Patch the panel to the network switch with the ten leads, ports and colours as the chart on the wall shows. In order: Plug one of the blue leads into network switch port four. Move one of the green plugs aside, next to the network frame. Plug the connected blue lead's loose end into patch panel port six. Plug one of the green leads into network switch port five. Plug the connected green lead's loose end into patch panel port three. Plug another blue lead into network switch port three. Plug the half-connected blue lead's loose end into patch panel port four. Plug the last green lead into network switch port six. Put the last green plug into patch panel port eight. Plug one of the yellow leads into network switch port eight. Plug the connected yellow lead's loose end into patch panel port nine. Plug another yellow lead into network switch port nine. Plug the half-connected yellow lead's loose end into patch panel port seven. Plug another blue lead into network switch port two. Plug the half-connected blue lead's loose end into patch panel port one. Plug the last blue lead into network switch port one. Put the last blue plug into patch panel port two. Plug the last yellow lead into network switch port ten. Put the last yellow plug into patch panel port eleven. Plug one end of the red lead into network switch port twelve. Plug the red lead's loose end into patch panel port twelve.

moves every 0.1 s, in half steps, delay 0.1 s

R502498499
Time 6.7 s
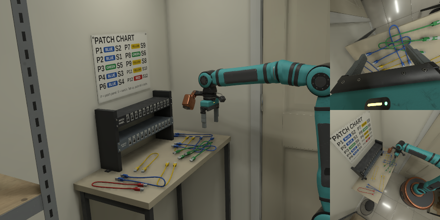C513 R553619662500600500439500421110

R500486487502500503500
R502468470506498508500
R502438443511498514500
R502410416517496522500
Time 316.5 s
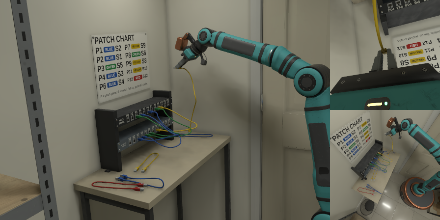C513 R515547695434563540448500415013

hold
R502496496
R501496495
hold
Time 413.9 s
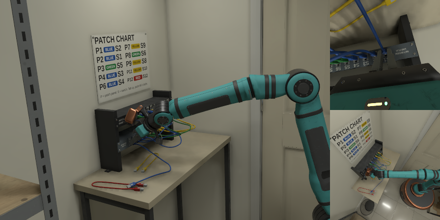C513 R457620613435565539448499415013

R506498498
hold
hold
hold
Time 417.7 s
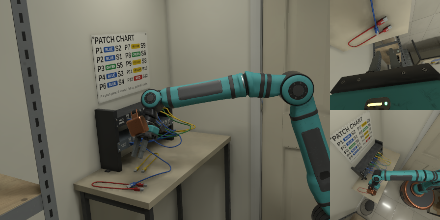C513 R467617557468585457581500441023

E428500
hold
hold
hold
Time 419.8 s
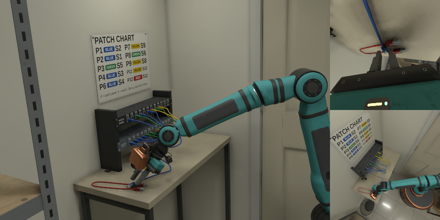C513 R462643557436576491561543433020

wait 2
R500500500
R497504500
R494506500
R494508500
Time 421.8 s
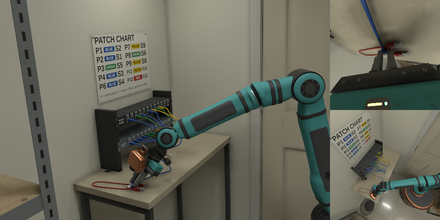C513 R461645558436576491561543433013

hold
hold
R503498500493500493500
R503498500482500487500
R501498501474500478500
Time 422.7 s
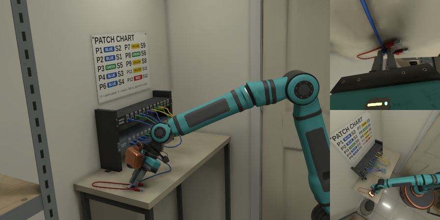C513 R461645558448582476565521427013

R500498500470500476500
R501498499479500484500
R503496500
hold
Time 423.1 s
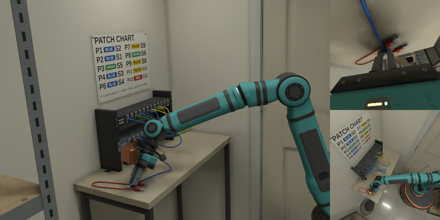C513 R460645558457583464567502426013

hold
hold
R503502500500500500505
R503506500
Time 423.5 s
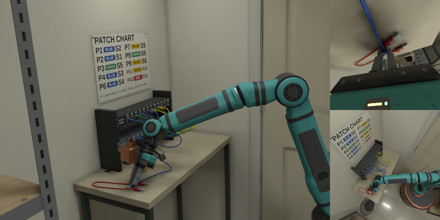C513 R460645558458583463567501426013

R503508500
R503510500
R503512500
R501514501
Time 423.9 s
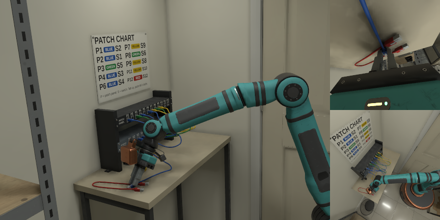C513 R460646558458583463567501425013

R500514500
hold
hold
R501512499501500499490
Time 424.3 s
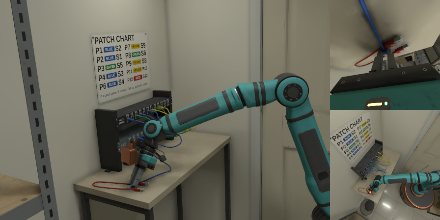C513 R460646558458582463567501425014

hold
hold
hold
hold
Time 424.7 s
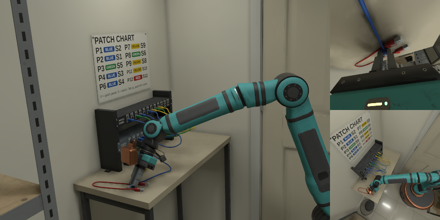C513 R460646558457582463567501425013

R501486501
R501458501500504497500
R502418510500516500500
R504380517500530500500
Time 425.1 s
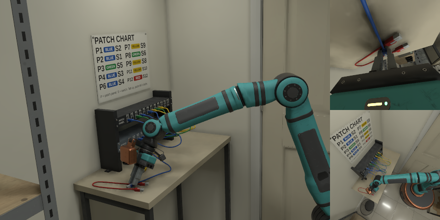C513 R460642558458583464565500424013

R506354534502552501500
R504338544500572500500
R505330554501586503500
R504326559501592503500
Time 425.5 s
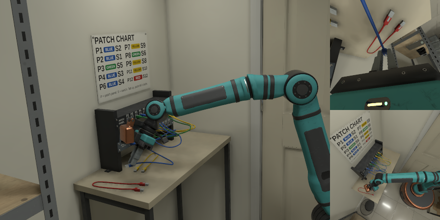C513 R461619564449583479537500407013

R505330569501594503500
R508338581501592502500
R514360600502586502500
R518388618502576502500
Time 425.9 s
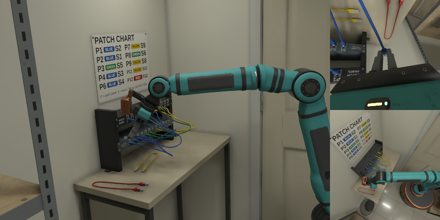C513 R461594576445583506489500401013

R521422632502562502500
R523452642502550502500
R526476645503540501500
R527490644503532501500
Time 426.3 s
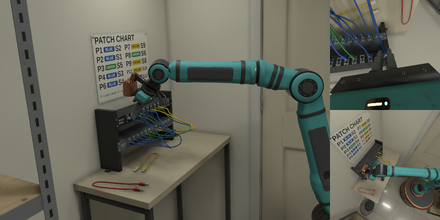C513 R464584597448582523459499409013

R521512626502526499500
R516532604502520499500
R506548570
R502550543
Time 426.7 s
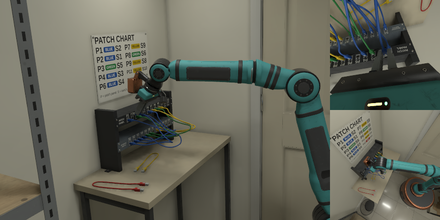C513 R467588614451582529449500414013

R501536521
hold
hold
hold
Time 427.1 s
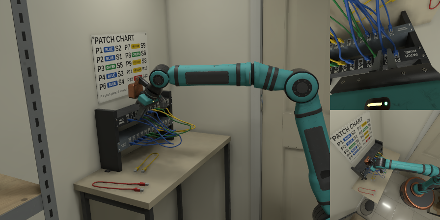C513 R466593617452582530448501415013

R503500501
hold
R503498501
hold
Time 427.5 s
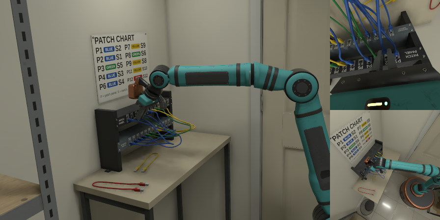C513 R466593617452582530448501415013

R501496502
R498496504
R494496506501502502500
R493496507
R491496508
R491496508
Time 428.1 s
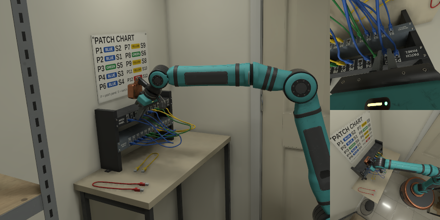C513 R465593618452582531447501415013

R489496509
R489496509
R491496508
hold
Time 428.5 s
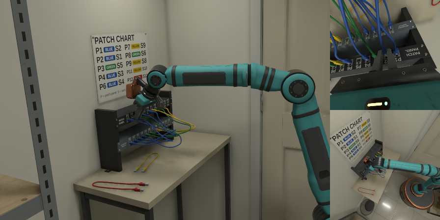C513 R463593619452582531447501415013

hold
hold
R494496506
R489496509
R486496511
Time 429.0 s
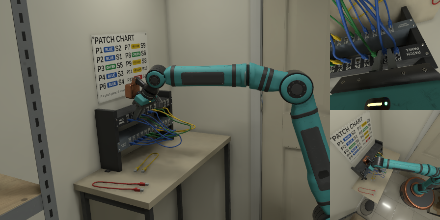C513 R462593619452582530447501415013

R484496512
hold
hold
R496496505
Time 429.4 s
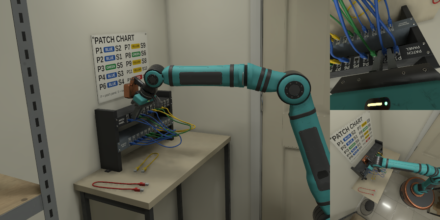C513 R461593620453583530447501415013

R501498502
R504498500
R506496499
R506496499
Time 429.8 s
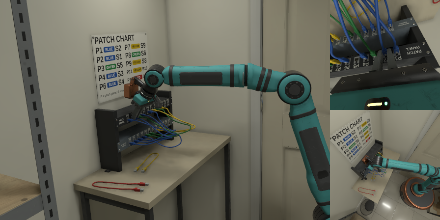C513 R461593620452582530447501415013

R506496499
hold
R506496499500500500500
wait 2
R504496500500500500500
hold
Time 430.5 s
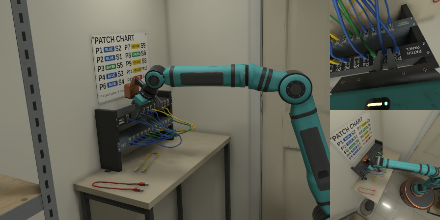C513 R461593620451582531447501415013

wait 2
R506496499499500498510
R507492496497498499500
R519476488
R531456478
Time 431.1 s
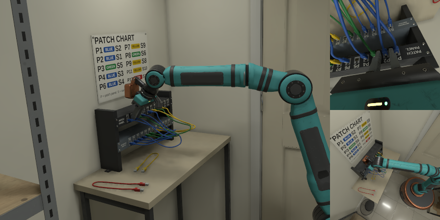C513 R462593619451582530448500415023

R552442452499500498500
R571438421
R588448388498500497500
R597462363497500495500
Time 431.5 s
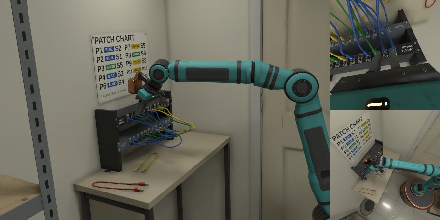C513 R469585611452583530448500415023

R601470351497500495500
R603476346497500495500
R602478349497500495500
R597480356497500495500
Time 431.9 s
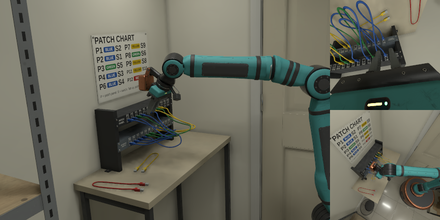C513 R485580588454584529448500415023

R581484380495500496500
R561488408
R538492444
hold
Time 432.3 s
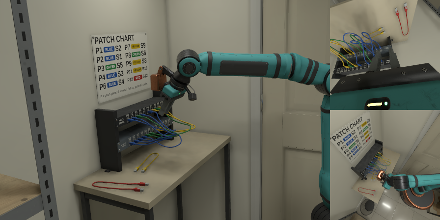C513 R497578570455585528448500415023

R510498489499500498500
R505498497
hold
hold
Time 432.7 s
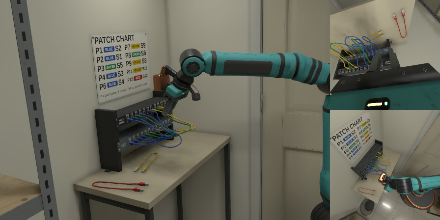C513 R498578568456586527448500415023

R495508508496486493500
R484522517492468484500
R469542530487444470500
R457558539487426459500
